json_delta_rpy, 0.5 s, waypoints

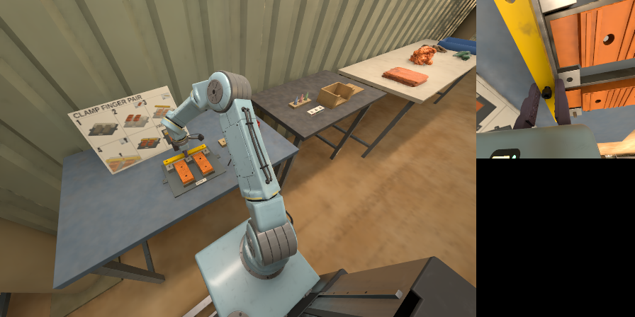R 596 67 48, -1 0 -100, -100 0 1, 24. Base. Camera 5 142 636, 55 -36 -76, -55 -84 0

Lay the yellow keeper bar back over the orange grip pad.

{"arm": {"position": {"x": -18.9, "y": -0.2, "z": 21.9}, "rotation": {"roll": 0.0, "pitch": 0.1, "yaw": 0.0}, "grip": 0.00}}
